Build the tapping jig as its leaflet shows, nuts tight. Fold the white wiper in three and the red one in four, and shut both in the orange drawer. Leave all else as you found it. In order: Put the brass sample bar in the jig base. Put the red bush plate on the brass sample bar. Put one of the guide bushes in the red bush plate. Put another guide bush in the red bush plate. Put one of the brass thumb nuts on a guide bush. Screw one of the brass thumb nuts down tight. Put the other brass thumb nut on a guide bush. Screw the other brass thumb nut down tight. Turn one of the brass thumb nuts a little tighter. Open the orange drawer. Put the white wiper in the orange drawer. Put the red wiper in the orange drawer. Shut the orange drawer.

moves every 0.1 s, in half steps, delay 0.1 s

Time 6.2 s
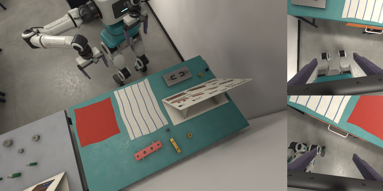C568 R422696369500600500423500436128e350642389 L486676420500600500423500436128e549618460

hold
R500500498500510500500 L523510512500492500500
R498502498500524500500 L556528531500480500500
R496502499500532500500 L578538543500472500500
R496502499500534500500 L583540546500470500500
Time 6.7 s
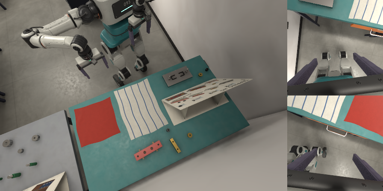C568 R421696368500600500416500446128e350641389 L494680424500600500430500429128e554620464

R495502497500534500500 L581540546502472500500
R495502495500534500500 L581540544502472500500
R495502497500534500500 L581540544502470500500e550522582
R495504497500534500500 L581538544500470500500
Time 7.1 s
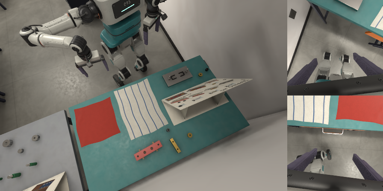C568 R420696368500600500404500470128e349639390 L512689434500600500448500415128e569626480

R493504497500532500500 L581538546500472498500
R495502497500532500500 L581540544502472498500
R495502497500534500500 L558528533502478500500
R495502495500534500500 L525512513
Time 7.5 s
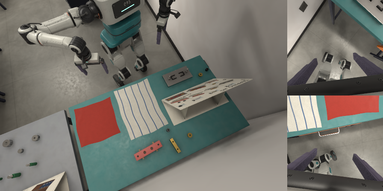C568 R419697367500600500400500496128e348637392 L530698444500600500468500405128e578633500

R495502495500534500500 L504502501
R495504497500534500500
R495502497500534500500
R495502497500534500500
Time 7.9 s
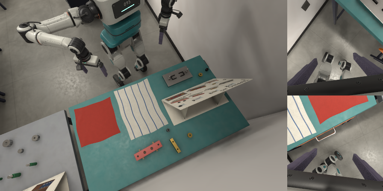C568 R418698366500600500403500523128e348636393 L531699444500600500469500405128e578634503

R495502497500534500500
R495502497500534500500
R495502497500532500500
R495502497500532500500
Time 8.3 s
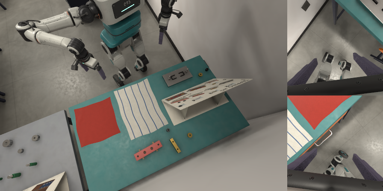C568 R417698366500600500412500548128e347634394 L531699444500600500469500405128e578634503

R495502497500534500500
R495504497500534500500
R495502497500524500500
R498500498500510500500
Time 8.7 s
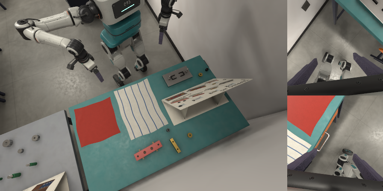C568 R416699365500600500427500568128e347633395 L531699444500600500469500405128e578634503

hold
hold
R500498500 L500498500
R500488500e502494498 L500488500e500482500
R500472500e502476498 L500472500e500466500
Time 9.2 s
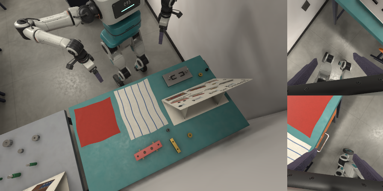C568 R416698365500600500428500570128e347632395 L531698445500600500469500405128e578634503

R500460500e502460498 L500460500e500456500
R500458500e502454500 L500456500e500456500
R500462500e500460500 L500462500e500462500
R500476500e500476500 L500476500e500476500
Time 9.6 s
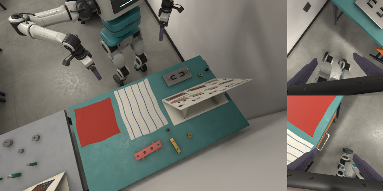C568 R416689365500600500428500570128e347625395 L531689444500600500469500405128e578625503

Re502490500
hold
L500500500
hold
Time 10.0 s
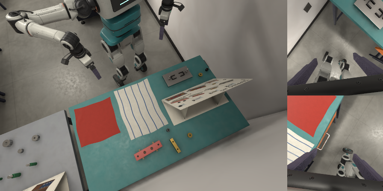C568 R416687365500600500428500570128e347621395 L531687445500600500469500405128e578622503

hold
B503500500
B514500500
B530500500
B544500500
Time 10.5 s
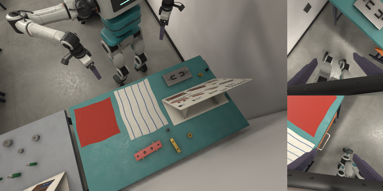C568 R417687363501600500428501570128e348621394 L532687443500600500469500405128e580622501

B550500500
B549500500
B542500500
B530500500
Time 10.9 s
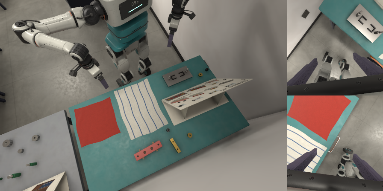C568 R430687347500600500428500570128e361621378 L546688427500600500469500405128e593622486

B514500500
B502500506
B498500520
B498500536
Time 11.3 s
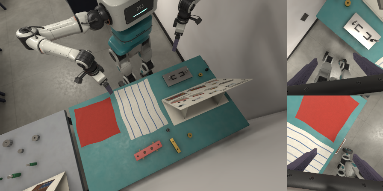C568 R436688340500600500428500569128e367622370 L552687421500600500470500405128e598622480

R506500499 L504502499 B500500550
L502500502 B501500560
B501500565
B500500567
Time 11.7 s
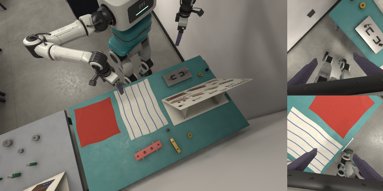C568 R454687337500600500419500558128e382622357 L557687434500600500484500401128e594622499

B500500564
B500500557
B500500546
B500500532
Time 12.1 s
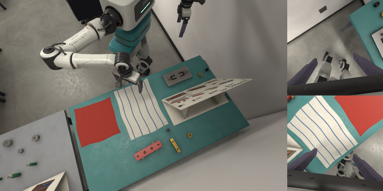C568 R479687337500600500409500541128e404622342 L560687452500600500504500400128e584622523

B500500516
R498500498 L500500498 B505500504
B518500499
B533500499
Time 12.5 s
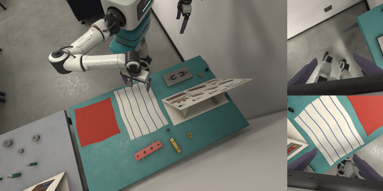C568 R487687338500600500406500535128e412622338 L561687457500600500510500400128e581622530

B546500500
B552500501
B550500501
B543500500
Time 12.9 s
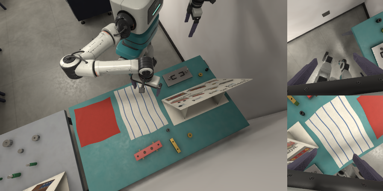C568 R504687329500600500406500535128e428621330 L578687449500600500510500400128e597622521

B530500500
B513500500
hold
R495498503
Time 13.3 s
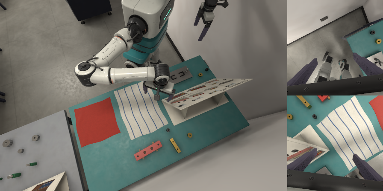C568 R517688323500600500406500535128e441622323 L591688442499600500510500400128e610622515

hold
hold
hold
hold
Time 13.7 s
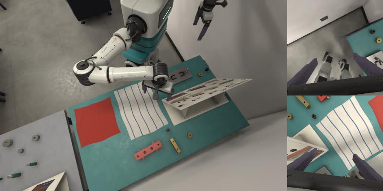C568 R515687323500600500406500535128e440621324 L590687442500600500510500400128e609622515

hold
hold
R480508463500490500492
R460516427500480500483
R457518411500476500500
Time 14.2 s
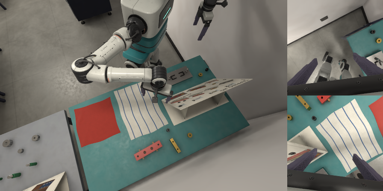C568 R512689318500600500405500530128e439619325 L590687443500600500510500400128e609622515

R465520409500474500473
R473520408498474500500
R480522406498474500494
R493524406498474500500
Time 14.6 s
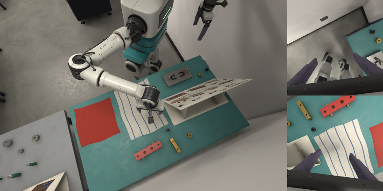C568 R505693297500600501401500511095e436617328 L590687442500600500510500400128e609622515

R504524403498474500494
R519522404498476500500
R532524408498476500493
R543526413498476500500
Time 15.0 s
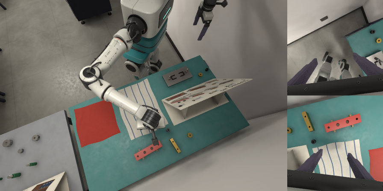C568 R507698276501600501400501492082e444627321 L590687442500600500510500400128e609622515

R553524420498476500491
R567524431496474501500
R580524444496472501488
R590520461498472500500
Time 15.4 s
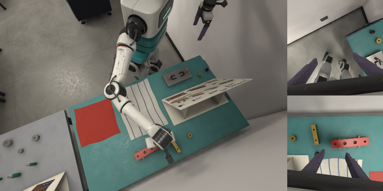C568 R519704259501600501404501472063e465648313 L590687442500600500510500400128e609622515

R597516474498472500489
R601512487496474501500
R598510498496478501500
R562506501496486501500
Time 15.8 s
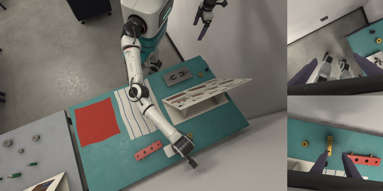C568 R539707255500600502412501453050e491650313 L590687442500600500510500400128e609622515

R523500501
hold
hold
R502528502500498498500
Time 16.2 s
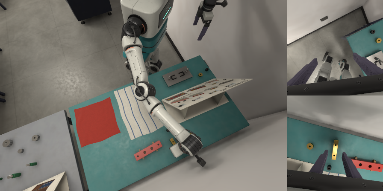C568 R544708255499600500414500450050e499649314 L590687442500600500510500400128e609622515

R500552502
R498548500
R500534500
R500528500
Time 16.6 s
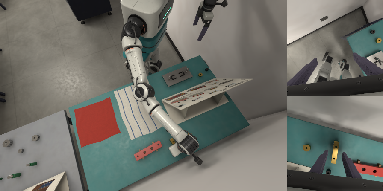C568 R544717255500600500414500449050e498652314 L590687442500600500510500400128e609622515

R500528500
R500528500
R500524500
R500514500
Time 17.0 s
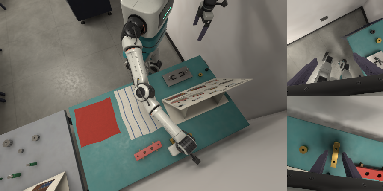C568 R544723255500600500414500449050e499655315 L590687442500600500510500400128e609622515

hold
hold
R500500500500500500460
R500500500500500500460
R500500500500500500460
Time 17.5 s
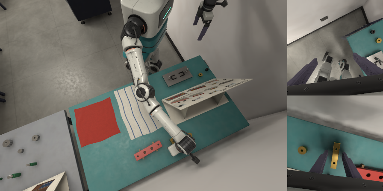C568 R544724255500600500414500449050e499655315 L590687442500600500510500400128e609622515

R500500500500500500460
R500500500500500500479
hold
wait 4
R487456499
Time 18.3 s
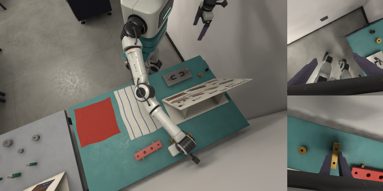C568 R544724255500600500414500449020e499655315 L590687442500600500510500400128e609622515

R471416498500504500500
R442412496500516500500
R418434499500526500500
R405456514500530500500
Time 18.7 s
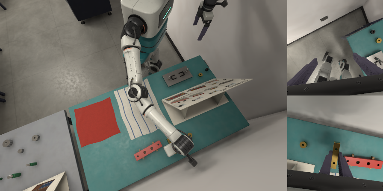C568 R535709254500600500410500456020e490652313 L590687443500600500510500400128e609622515

R405468536502530500500
R416476558502532500500
R429480572502534500500
R440482584502534500500
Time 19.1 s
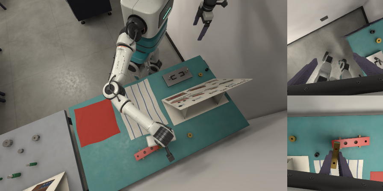C568 R516704264500600499402500478020e463647313 L590687442500600500510500400128e609622515

R446484595502532500500
R454488602502532500500
R462488604502532500500
R473490606504532499500
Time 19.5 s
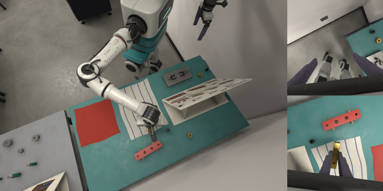C568 R505701285500600499400500503020e443623322 L590687442500600500510500400128e609622515

R484490610504532499500
R496492609502532500500
R508492609500534500500
R520492606502532500500
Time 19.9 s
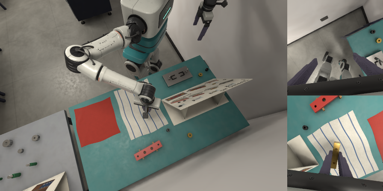C568 R502700309500600499404500527020e435609331 L590687442500600500510500400128e609622515

R530494604502530500500
R542496602502532498500e517524476
R547496597502530498500
R545498580502526500500
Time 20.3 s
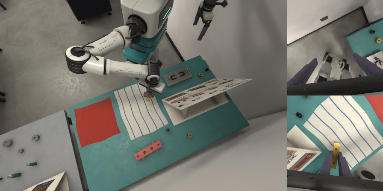C568 R509699332500600499413500549020e437609330 L590687442500600500510500400128e609622515

R544498566502522500500
R543498558502518500500
R538500547502518500500
R534500536502516498500
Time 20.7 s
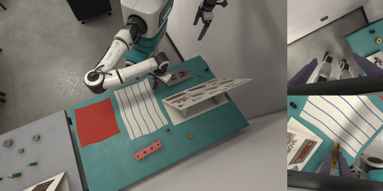C568 R519699346499600500422500563020e448630318 L590687442500600500510500400128e609622515

R534498534500514498500e580606492
R532498536500514500500e581576495
R541500539500514500500e589552498
R562502550500520500500e614542499
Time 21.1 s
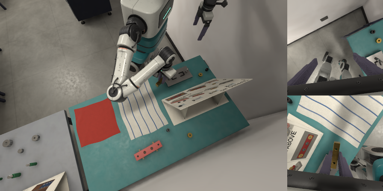C568 R526699354500600500430500571020e465657315 L590687442500600500510500400128e609622515

R580500561500528500500e638526506
R589500563502530500500e631502511
R592502560502528498500e618482516
R594502558502528498500e606466517
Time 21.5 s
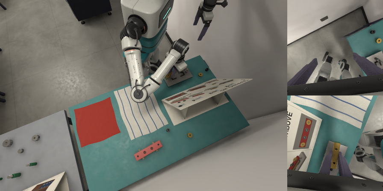C568 R544700366499600500446500584020e493662316 L590687442500600500510500400128e609622515

R582500550502526498500e586464519
R545498527502516498500e543478511
R512498508
hold
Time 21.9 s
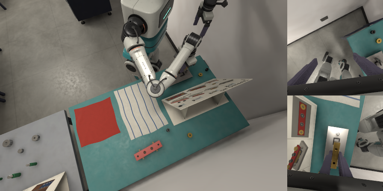C568 R558701375499600499459500591020e512656320 L590687443500600500510500400128e609622515

hold
R500520500508500500500e478500490
R500542500516500501500e460500484
R500544500518500500500e458508486
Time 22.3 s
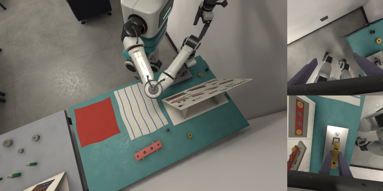C568 R558704374500600504459496591020e510656319 L590687443500600500510500400128e609622515

R500536500515500501500e470512494
R500528502
R500522502
R500514500
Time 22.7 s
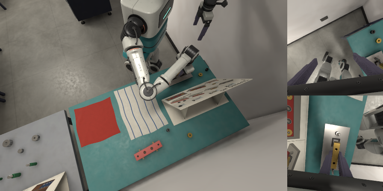C568 R558713375499599513459488591020e503659317 L590687442500600500510500400128e609622515

R500508500
R500504500
hold
hold
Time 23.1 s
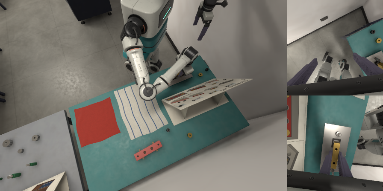C568 R558715374499599512459488590020e502660318 L590687442500600500510500400128e609622515

R498500500
R498502500
R500504500
R500504500
hold
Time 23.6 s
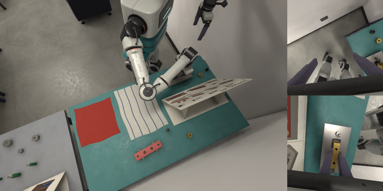C568 R558716374499599512459488591020e502660318 L590687442500600500510500400128e609622515

R498498498
hold
R498498498500500502500
R498498500499500504500
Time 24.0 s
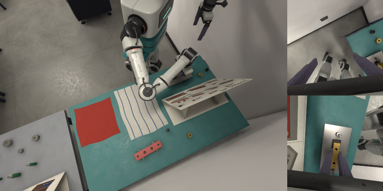C568 R557716374499599512459488590020e502660317 L590687442500600500510500400128e609622515

R500500500497500507500
hold
R502498498498500502500
hold
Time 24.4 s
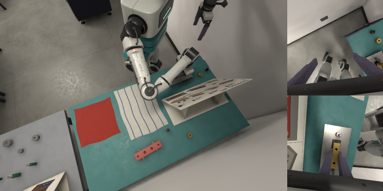C568 R557717374495599511460488591020e504661318 L590687442500600500510500400128e609622515

R502498500498500498500
R502500500491500496500
R500500500487498495500
R500498500487500495500
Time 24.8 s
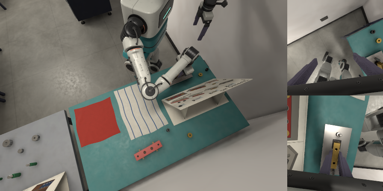C568 R558717374496600508459491591020e505661319 L590687442500600500510500400128e609622515

R500500500491500494500
R500502500495500495500
R500504502498500498500
R500504500
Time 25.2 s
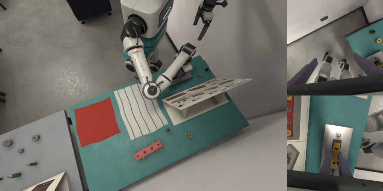C568 R557718374501600500459500591020e507661319 L590687442500600500510500400128e609622515

R500504500
hold
hold
hold
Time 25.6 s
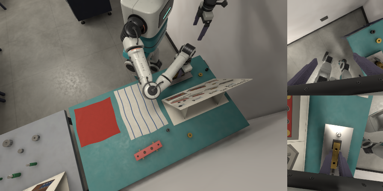C568 R558719374500600500459500591020e507661320 L590687442500600500510500400128e609622515

R500500500500500500518
hold
hold
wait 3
R498476500
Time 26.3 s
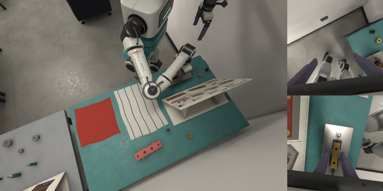C568 R558719374500600500459500591038e507661320 L590687442500600500510500400128e609622515

R495434497
R483418485e494448481
R458432466500498500503
R436458448500498502505
